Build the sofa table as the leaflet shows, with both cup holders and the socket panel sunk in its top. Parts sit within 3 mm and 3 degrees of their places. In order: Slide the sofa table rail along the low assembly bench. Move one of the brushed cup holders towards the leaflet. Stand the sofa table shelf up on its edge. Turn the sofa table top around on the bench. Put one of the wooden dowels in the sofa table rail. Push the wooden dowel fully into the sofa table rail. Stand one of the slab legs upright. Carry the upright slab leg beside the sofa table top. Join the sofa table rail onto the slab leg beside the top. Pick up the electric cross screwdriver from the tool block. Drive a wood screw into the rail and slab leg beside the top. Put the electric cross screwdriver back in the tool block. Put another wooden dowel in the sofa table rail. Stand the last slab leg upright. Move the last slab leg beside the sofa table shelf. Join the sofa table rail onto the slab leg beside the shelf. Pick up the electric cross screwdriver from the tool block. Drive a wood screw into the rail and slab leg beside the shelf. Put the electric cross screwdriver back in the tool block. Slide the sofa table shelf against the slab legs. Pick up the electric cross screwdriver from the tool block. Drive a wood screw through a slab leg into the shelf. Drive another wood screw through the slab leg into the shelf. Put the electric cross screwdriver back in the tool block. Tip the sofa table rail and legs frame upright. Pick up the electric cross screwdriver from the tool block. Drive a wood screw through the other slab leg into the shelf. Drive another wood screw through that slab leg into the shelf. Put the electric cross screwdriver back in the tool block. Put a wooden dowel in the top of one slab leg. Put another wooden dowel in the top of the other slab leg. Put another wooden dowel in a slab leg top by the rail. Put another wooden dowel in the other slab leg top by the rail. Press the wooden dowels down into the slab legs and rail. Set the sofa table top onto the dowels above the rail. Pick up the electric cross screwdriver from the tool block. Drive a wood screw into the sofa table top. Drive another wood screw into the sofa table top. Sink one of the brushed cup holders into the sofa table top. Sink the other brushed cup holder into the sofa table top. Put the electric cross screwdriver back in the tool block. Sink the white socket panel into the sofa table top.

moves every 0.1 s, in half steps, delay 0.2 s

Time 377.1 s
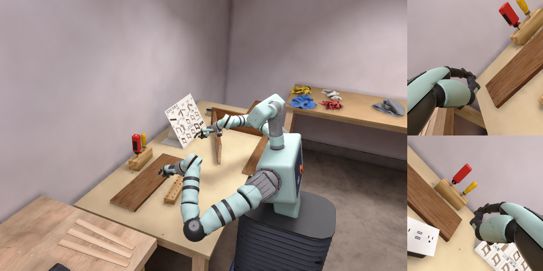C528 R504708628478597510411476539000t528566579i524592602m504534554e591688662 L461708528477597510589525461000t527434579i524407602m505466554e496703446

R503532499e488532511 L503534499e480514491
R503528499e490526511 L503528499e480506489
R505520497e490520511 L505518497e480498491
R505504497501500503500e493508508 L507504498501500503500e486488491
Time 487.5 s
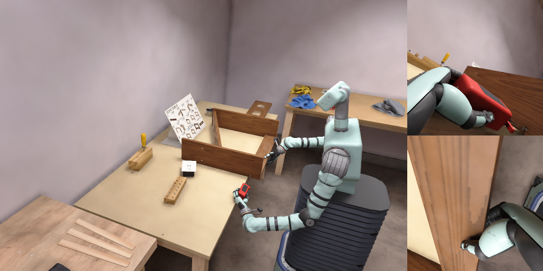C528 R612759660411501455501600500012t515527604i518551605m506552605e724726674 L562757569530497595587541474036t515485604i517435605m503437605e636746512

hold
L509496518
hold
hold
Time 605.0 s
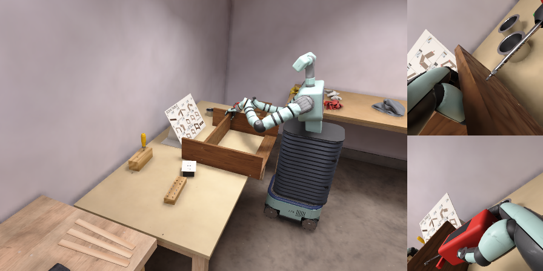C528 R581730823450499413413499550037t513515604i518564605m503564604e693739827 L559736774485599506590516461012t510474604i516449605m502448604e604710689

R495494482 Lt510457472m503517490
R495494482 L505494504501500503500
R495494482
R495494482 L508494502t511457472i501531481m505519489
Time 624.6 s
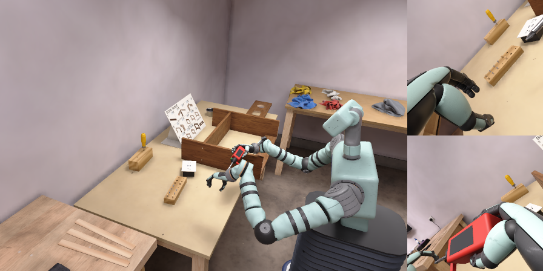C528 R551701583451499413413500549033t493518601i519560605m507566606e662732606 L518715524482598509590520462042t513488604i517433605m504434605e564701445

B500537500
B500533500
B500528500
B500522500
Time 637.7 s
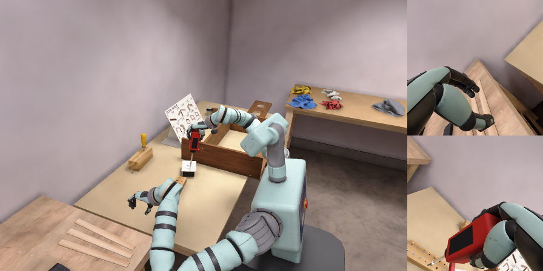C528 R492663552481598508410479538033t494518601i519560605m506566606e565656593 L443690459476597510589526463042t513488604i517433605m504434605e478686379

B499471500
B500468500
B500464500
B499460500
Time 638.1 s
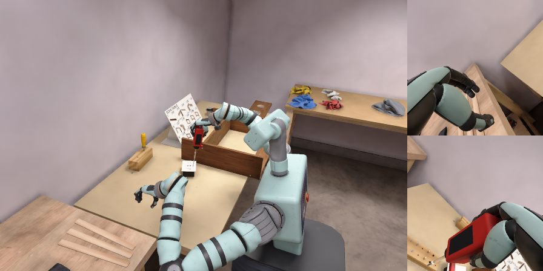C528 R496664561481598508410479538033t494518601i519560605m506566606e569656603 L446690468476597510589526463042t513488604i517433605m504434605e483686389

B499457500
B499455500
B499451500
B499448500
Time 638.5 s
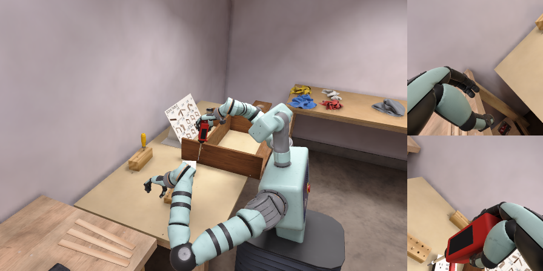C528 R503664578481598508410479538033t494518601i519560605m506566606e576656619 L454690485476597510589526463042t513488604i517433605m504434605e490686405

B499446500
B499443500
B499440500
B499438500
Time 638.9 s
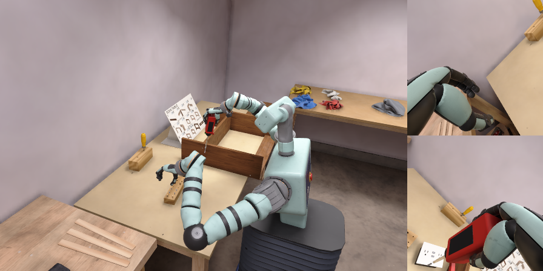C528 R513663599480598508410479538033t494518601i519560605m506566606e585656640 L464690506476597510589526463042t513488604i517433605m504434605e499686426

B499436500
B499434500
Ri500493499m499487497 B499432500
B499431500
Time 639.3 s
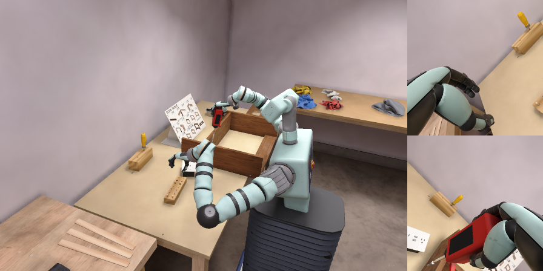C528 R524663625480598508410479538033t494518601i519560605m506566606e597656666 L475690532476597510589526463042t513488604i517433605m504434605e510686452

B499430500
B499429500
B499427500
B499427500
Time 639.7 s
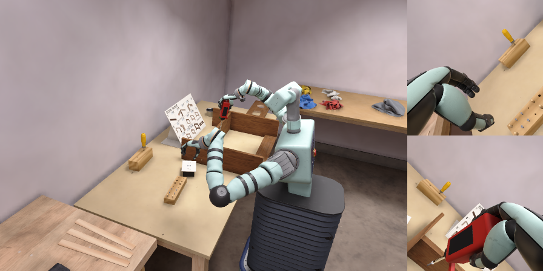C528 R536663653480598508410479538033t494518601i520560605m506566606e609656694 L487690560476597510589526463042t513488604i517433605m504434605e523686480

B498427500
B498426500
B499426500
B499426500
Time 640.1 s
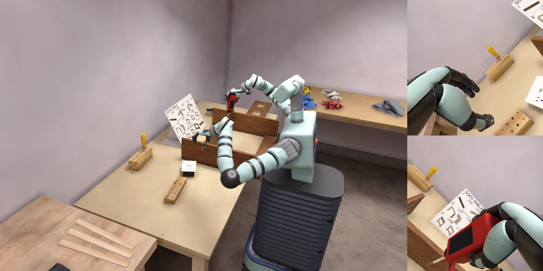C528 R550664683481598508410479538033t494518601i520560605m506566606e622656724 L501690590476597510589526463042t513488604i517433605m504434605e536686510

B499427500
B499428500
B499429501
B499429501
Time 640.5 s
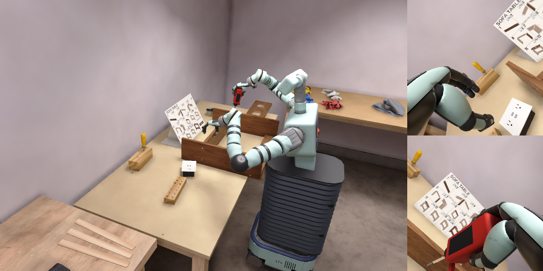C528 R563664714480598508410479538033t494517601i520560605m506566606e636656754 L514690621476597510589526463042t513488604i517433605m504434605e549686540

B499430500
B499432500
B499434500
B498436500
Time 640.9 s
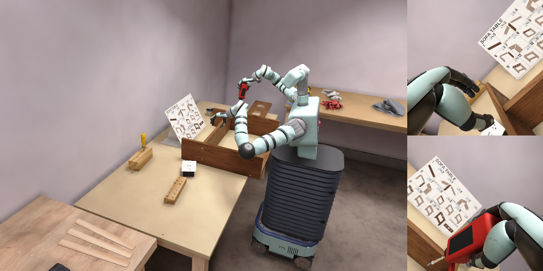C528 R576663743480598508410479538033t494517601i520560605m506566606e648656784 L527689650476597510589526463042t513488604i517433605m504434605e562686570

B498438500
B499440500
B499442500
B499445500
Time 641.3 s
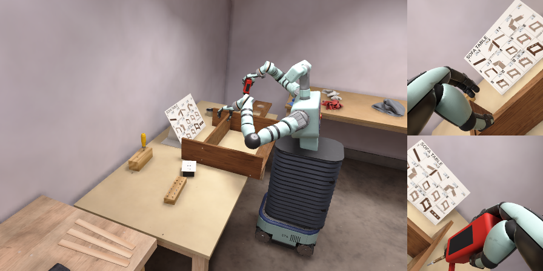C528 R586664766480598508410479538033t494517601i520560605m506566606e660656810 L537690673476597510589526463042t513488604i517433605m504434605e574686596

B499448500
B499450500
B500453500
B500457500
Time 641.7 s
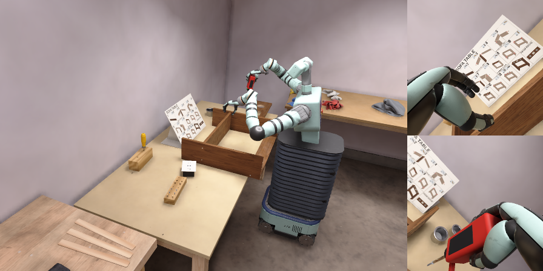C528 R598664792480598508410479538033t494517601i520560605m506566606e670656833 L549689699476597510589526463042t513488604i517433605m504434605e584686619

B499460500
B499463500
B500467500
B500470500
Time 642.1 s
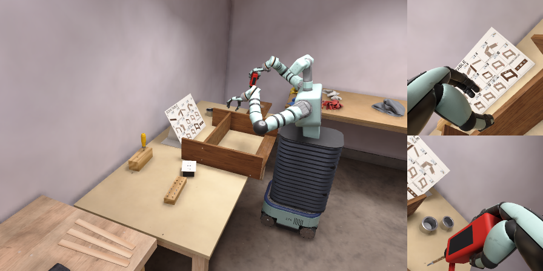C528 R606664811480598508410479538033t494517601i520560605m506566606e678656851 L557690718476597510589526463042t513488604i517433605m504434605e592686637

B499474500
B499478500
B500482500
B500485500
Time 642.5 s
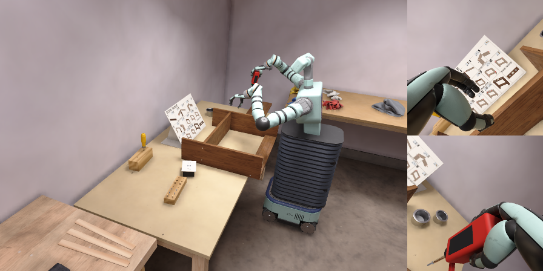C528 R611664823480598508410479538033t494517601i520560605m506566606e684656864 L562689730476597510589526463042t513488604i517433605m504434605e597686650

B500489500
B500494500
hold
hold
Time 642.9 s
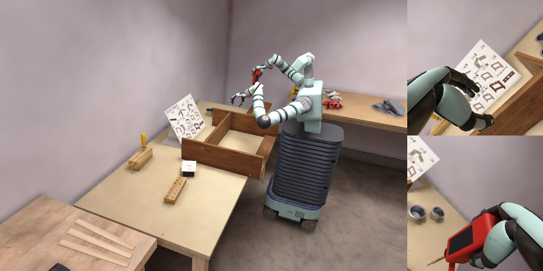C528 R614664829480598508410479538033t494517601i520560605m506566606e686656870 L565689736476597510589526463042t513488604i517433605m504434605e600686656

hold
hold
hold
R502502501496500501500 L501498503
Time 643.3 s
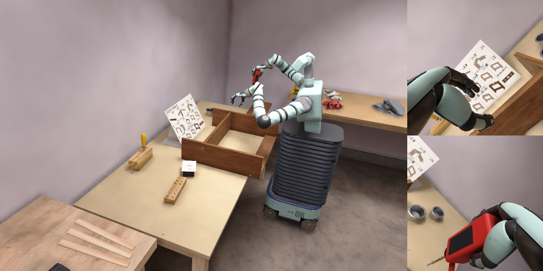C528 R614663829480598508410479538033t494517601i520560605m506566606e687656870 L565690736476597510589526463042t513488604i517433605m504434605e600686656

R498508499491502501500 L501500504
R493518502487502502500 L500504506
R491528503480502504500 L497508510499500497500
R488538505473504506500 L495510515
